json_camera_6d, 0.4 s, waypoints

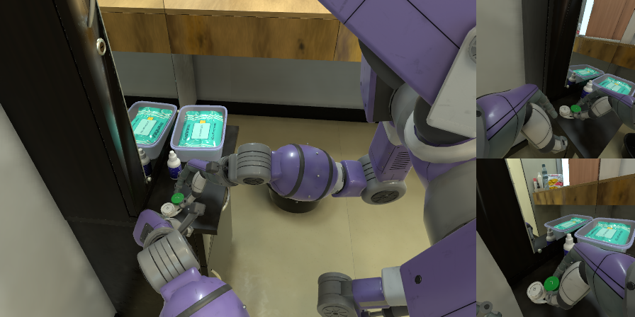R -133 89 845, -57 75 34, -41 -61 67, 15, tips 15 26 124, 15 68 125, 6 45 63, -10 42 56. L -126 136 744, 31 17 93, 89 30 -35, 24, tips 15 -20 124, 15 -74 125, 6 -43 75, -10 -41 66. Camera 661, -2 -73 -68
{"right": {"position": [-0.133, 0.089, 0.845], "rotation": [-0.712, -0.246, -0.657, -0.410, -0.615, 0.674], "gripper": 0.015, "thumb": [0.015, 0.026, 0.124], "index": [0.015, 0.068, 0.125], "middle": [0.006, 0.045, 0.063], "ring": [-0.010, 0.042, 0.056]}, "left": {"position": [-0.126, 0.136, 0.744], "rotation": [0.339, -0.939, 0.055, 0.887, 0.300, -0.351], "gripper": 0.024, "thumb": [0.015, -0.020, 0.124], "index": [0.015, -0.074, 0.125], "middle": [0.006, -0.043, 0.075], "ring": [-0.010, -0.041, 0.066]}}

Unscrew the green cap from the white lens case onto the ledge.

{"right": {"position": [-0.091, 0.099, 0.835], "rotation": [-0.702, -0.231, -0.674, -0.438, -0.606, 0.664], "gripper": 0.000, "thumb": [0.015, 0.034, 0.123], "index": [0.016, 0.061, 0.124], "middle": [0.006, 0.045, 0.063], "ring": [-0.010, 0.042, 0.056]}, "left": {"position": [-0.123, 0.135, 0.756], "rotation": [0.339, -0.939, 0.055, 0.887, 0.300, -0.352], "gripper": 0.024, "thumb": [0.015, -0.020, 0.124], "index": [0.015, -0.074, 0.125], "middle": [0.006, -0.043, 0.075], "ring": [-0.010, -0.040, 0.066]}}
